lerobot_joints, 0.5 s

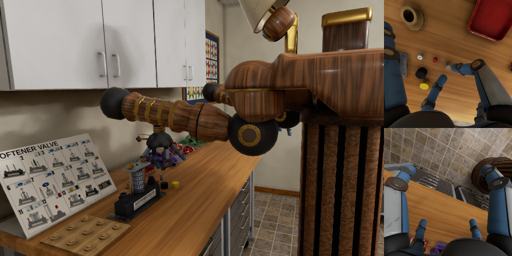R joints 15 101 81 117 76 92 -29, 248 -723 1132, 0 0 -100, 24 97 0, 195, tips 0 -110 179, 109 0 179, 0 109 179, -109 0 179. L joints 10 100 -100 88 -79 80 55, 658 -117 1023, -1 0 -100, 93 -37 -1, 22, tips 0 26 177, 144 0 159, 0 -16 176, -145 0 159. Torso joints 319. Base. Camera -104 876 1411, 50 -85 -15, -87 -50 -3
{"right_j1.pos": 14.7, "right_j2.pos": 101.5, "right_j3.pos": 81.5, "right_j4.pos": 117.1, "right_j5.pos": 76.0, "right_j6.pos": 92.3, "right_j7.pos": -28.7, "right_grip.pos": 100, "right_thumb_x.pos": 0.0, "right_thumb_y.pos": -109.6, "right_thumb_z.pos": 178.9, "right_index_x.pos": 109.4, "right_index_y.pos": 0.0, "right_index_z.pos": 179.0, "right_middle_x.pos": 0.0, "right_middle_y.pos": 109.4, "right_middle_z.pos": 179.0, "right_ring_x.pos": -109.4, "right_ring_y.pos": 0.0, "right_ring_z.pos": 179.0, "left_j1.pos": 9.5, "left_j2.pos": 100.4, "left_j3.pos": -100.1, "left_j4.pos": 88.3, "left_j5.pos": -79.1, "left_j6.pos": 80.5, "left_j7.pos": 55.5, "left_grip.pos": 12, "left_thumb_x.pos": 0.0, "left_thumb_y.pos": 25.7, "left_thumb_z.pos": 176.7, "left_index_x.pos": 144.5, "left_index_y.pos": 0.1, "left_index_z.pos": 159.0, "left_middle_x.pos": 0.3, "left_middle_y.pos": -16.4, "left_middle_z.pos": 176.0, "left_ring_x.pos": -144.7, "left_ring_y.pos": -0.1, "left_ring_z.pos": 158.7, "t1.pos": 319.1, "forward.pos": 0.0, "left.pos": 0.0, "turn_left.pos": 0.0}

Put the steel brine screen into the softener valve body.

{"right_j1.pos": 14.7, "right_j2.pos": 101.5, "right_j3.pos": 81.5, "right_j4.pos": 117.0, "right_j5.pos": 76.0, "right_j6.pos": 92.3, "right_j7.pos": -28.7, "right_grip.pos": 100, "right_thumb_x.pos": 0.0, "right_thumb_y.pos": -109.6, "right_thumb_z.pos": 178.9, "right_index_x.pos": 109.4, "right_index_y.pos": 0.0, "right_index_z.pos": 179.0, "right_middle_x.pos": 0.0, "right_middle_y.pos": 109.4, "right_middle_z.pos": 179.0, "right_ring_x.pos": -109.4, "right_ring_y.pos": 0.0, "right_ring_z.pos": 179.0, "left_j1.pos": 9.6, "left_j2.pos": 99.8, "left_j3.pos": -100.5, "left_j4.pos": 88.6, "left_j5.pos": -79.8, "left_j6.pos": 79.7, "left_j7.pos": 55.4, "left_grip.pos": 10, "left_thumb_x.pos": 0.0, "left_thumb_y.pos": 22.1, "left_thumb_z.pos": 177.4, "left_index_x.pos": 145.4, "left_index_y.pos": 0.1, "left_index_z.pos": 157.9, "left_middle_x.pos": -0.1, "left_middle_y.pos": -18.9, "left_middle_z.pos": 176.8, "left_ring_x.pos": -145.2, "left_ring_y.pos": -0.1, "left_ring_z.pos": 158.1, "t1.pos": 319.0, "forward.pos": 0.0, "left.pos": -0.1, "turn_left.pos": 0.0}
